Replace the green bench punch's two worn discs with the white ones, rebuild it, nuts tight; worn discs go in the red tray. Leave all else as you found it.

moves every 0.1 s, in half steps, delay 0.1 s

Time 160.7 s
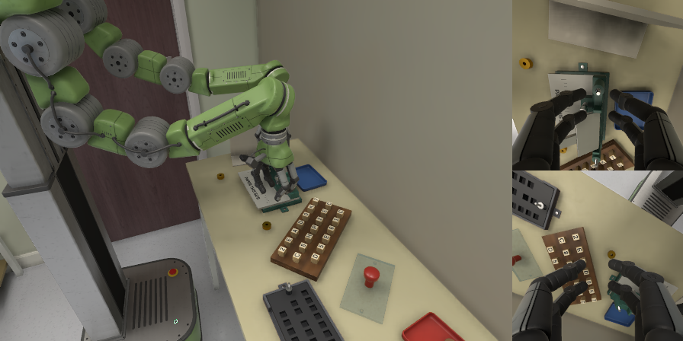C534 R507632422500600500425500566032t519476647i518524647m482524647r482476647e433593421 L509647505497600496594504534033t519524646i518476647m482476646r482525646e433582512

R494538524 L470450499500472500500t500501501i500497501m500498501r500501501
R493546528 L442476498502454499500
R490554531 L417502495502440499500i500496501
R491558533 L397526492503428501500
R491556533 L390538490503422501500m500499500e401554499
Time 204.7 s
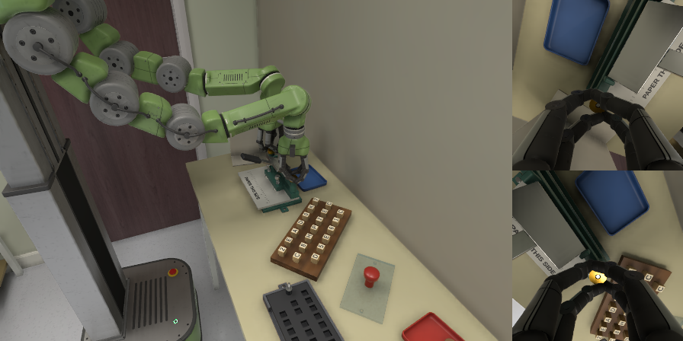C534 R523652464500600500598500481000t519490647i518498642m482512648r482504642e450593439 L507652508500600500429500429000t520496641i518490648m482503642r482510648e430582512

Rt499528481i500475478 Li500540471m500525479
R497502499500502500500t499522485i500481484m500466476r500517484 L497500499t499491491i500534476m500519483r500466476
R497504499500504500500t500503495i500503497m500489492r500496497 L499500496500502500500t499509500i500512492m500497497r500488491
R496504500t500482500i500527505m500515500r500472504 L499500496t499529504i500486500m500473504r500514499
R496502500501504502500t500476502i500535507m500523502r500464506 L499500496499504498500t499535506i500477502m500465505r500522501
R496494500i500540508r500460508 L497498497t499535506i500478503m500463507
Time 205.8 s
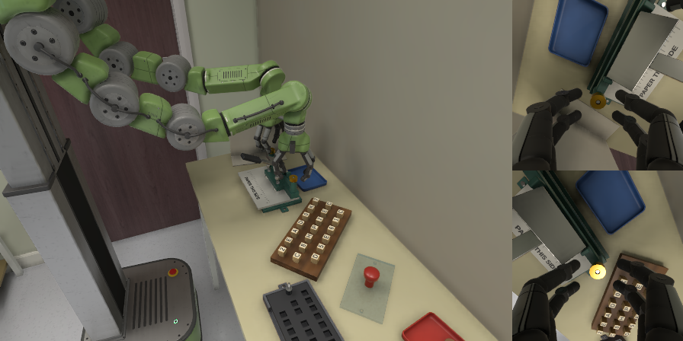C534 R523647464500600500598500481051t519468647i518535647m482532647r482465646e450592439 L508647507501600500430500429047t519532645i518469647m482468646r482531647e430581512

R497416482500456500500t500502500i500497500r500503500 L489416515501456502500t500499501i500501500m500502501r500498500
R498422471501456502500i500498500m500498499r500502500 L481422522500454500500t500499500
R498438467499462503500 L478440525500462500500i500501500m500501500
R500458470498472501500t500501500 L479460523501474502500t500499500m500501500
R497478480498484501500i500499500r500501500 L485478516501484502500i500502500m500501500r500499500
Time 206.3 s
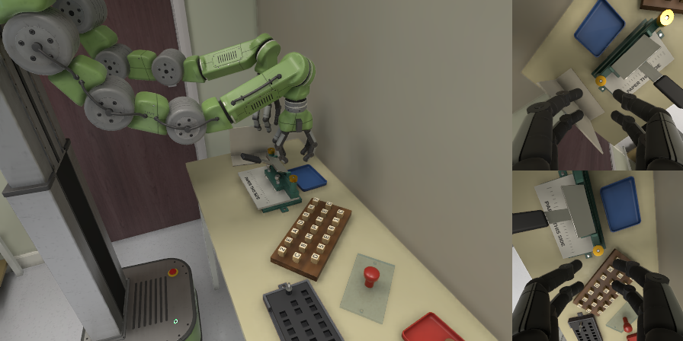C534 R523628459500600501599500515043t519470647i518530647m482529647r482470646e452587437 L504628512501600500458500409043t519529646i518470647m482471647r482529647e427576514

R497490493i500499500 L492490507m500501500
Rt500501500i500498500m500499500r500502500
Ri500499500
hold
hold
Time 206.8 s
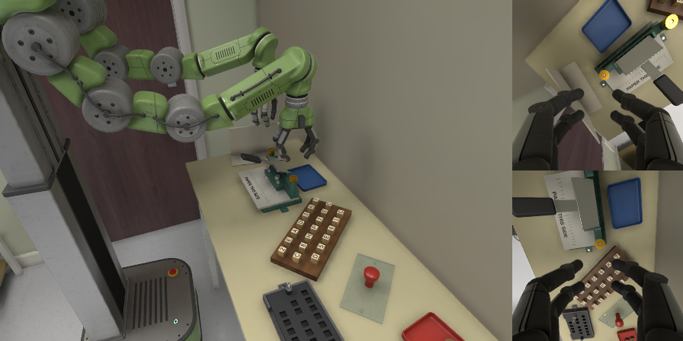C534 R524625456500600500597500522041t519472647i518528647m482528646r482472646e452585437 L503625514500600500465500406040t519529646i518472647m482472647r482528647e426575515

hold
R495498498
hold
hold
L498498501
hold
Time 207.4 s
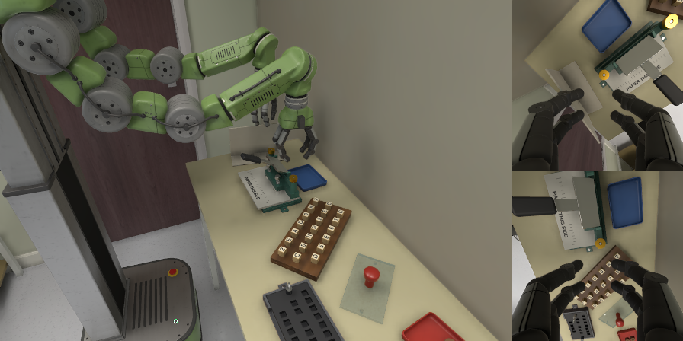C534 R523625456500600500597500522040t519472647i518528647m482528646r482472646e452585436 L502625514500600500465500406040t519529646i518472647m482472647r482528647e426575515

hold
hold
hold
hold
hold
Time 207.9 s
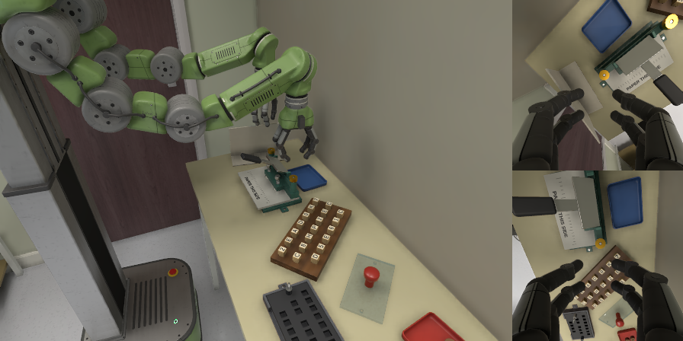C534 R523625456500600500597500522040t519472647i518528647m482528646r482472646e452585436 L503625514500600500465500406040t519529646i518472647m482472647r482528647e426575515

done
